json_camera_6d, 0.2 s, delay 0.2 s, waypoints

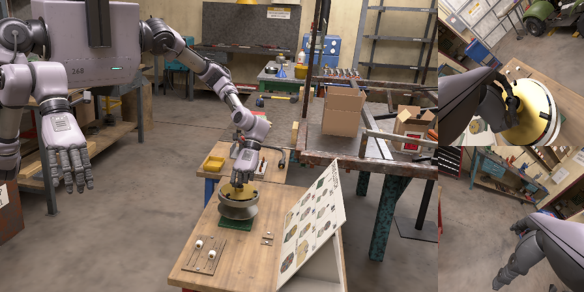R -314 64 852, -4 93 36, 58 31 -75, 96, tips 15 -12 123, 26 105 124, 5 106 125, -16 106 122, -40 102 103. L 75 145 1389, -3 93 36, 43 -32 85, 7, tips 16 -30 108, 22 -59 109, 5 -45 63, -12 -42 56, -28 -39 51. Base. Camera 778, 4 -93 -36
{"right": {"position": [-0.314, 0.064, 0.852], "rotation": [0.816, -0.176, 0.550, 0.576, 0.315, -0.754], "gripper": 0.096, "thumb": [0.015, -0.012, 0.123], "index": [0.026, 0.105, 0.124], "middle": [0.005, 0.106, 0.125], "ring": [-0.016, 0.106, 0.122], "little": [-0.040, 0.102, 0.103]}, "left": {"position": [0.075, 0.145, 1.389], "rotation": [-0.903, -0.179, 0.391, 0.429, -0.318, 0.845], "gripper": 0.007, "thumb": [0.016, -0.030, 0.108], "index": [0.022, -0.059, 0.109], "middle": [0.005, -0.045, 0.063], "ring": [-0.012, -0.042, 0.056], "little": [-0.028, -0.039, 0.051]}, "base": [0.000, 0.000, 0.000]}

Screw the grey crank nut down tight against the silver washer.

{"right": {"position": [-0.314, 0.064, 0.851], "rotation": [0.816, -0.177, 0.550, 0.576, 0.315, -0.754], "gripper": 0.096, "thumb": [0.015, -0.012, 0.123], "index": [0.026, 0.105, 0.124], "middle": [0.005, 0.106, 0.125], "ring": [-0.016, 0.106, 0.122], "little": [-0.040, 0.102, 0.103]}, "left": {"position": [0.074, 0.144, 1.387], "rotation": [-0.511, -0.328, 0.794, 0.858, -0.151, 0.490], "gripper": 0.007, "thumb": [0.016, -0.029, 0.108], "index": [0.022, -0.060, 0.109], "middle": [0.005, -0.044, 0.064], "ring": [-0.011, -0.042, 0.057], "little": [-0.028, -0.039, 0.051]}, "base": [0.000, 0.000, 0.000]}
